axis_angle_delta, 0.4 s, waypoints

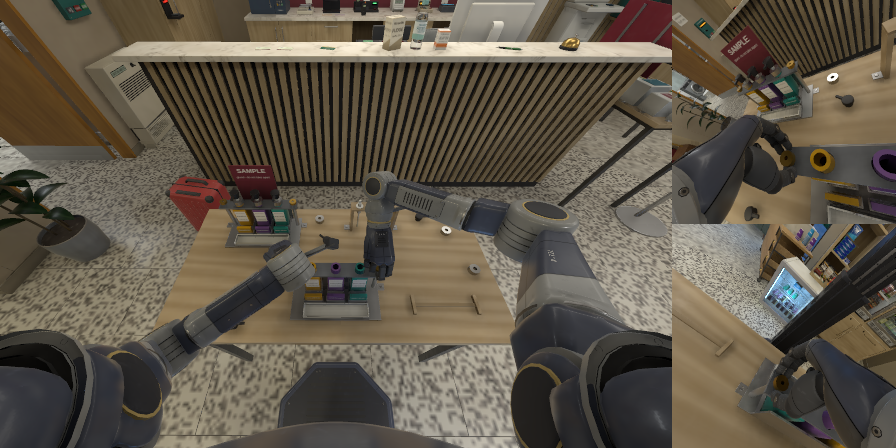R 405 -125 146, 0 0 -100, -100 -4 0, 25, tips 15 26 124, 24 67 125, 6 67 126, -10 40 66, -21 39 59. L 405 126 146, 0 0 -100, -86 -51 0, 26, tips 15 -26 124, 24 -67 126, 6 -67 125, -10 -40 66, -21 -39 59. Base. Head 0 52. Camera 109 0 725, 61 0 -79, 0 -100 0

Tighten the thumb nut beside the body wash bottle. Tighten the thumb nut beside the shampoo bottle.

right position: 0.0 0.1 0.0; rotation: -0.04 -0.50 -0.86 0.5; gripper: 1.7; thumb: 0.0 0.4 0.1; index: 0.0 -0.4 0.1; middle: 0.0 -0.5 0.0; ring: 0.0 0.0 0.0; little: 0.1 0.0 -0.1
left position: 0.0 0.0 -0.1; rotation: -0.10 0.10 -0.99 0.8; gripper: 1.6; thumb: 0.0 -0.4 0.0; index: 0.0 0.6 0.0; middle: 0.0 0.5 0.0; ring: 0.0 0.0 0.0; little: 0.0 0.0 0.0
base: 0.0 0.0 0.0
